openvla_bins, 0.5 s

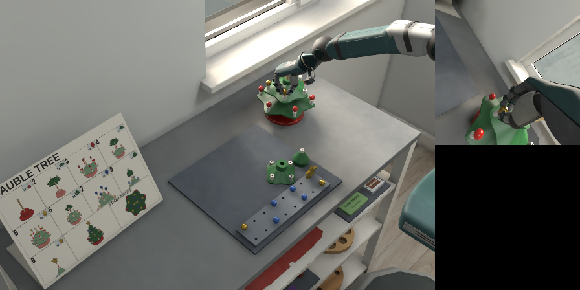R 228 -181 1715, 6 65 76, -86 -36 38, 9, tips 15 36 124, 24 59 125, 6 60 124. Camera 1195, 0 -73 -68

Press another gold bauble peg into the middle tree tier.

128 133 132 128 128 128 0 128 129 128 128 128 128 128 128 128
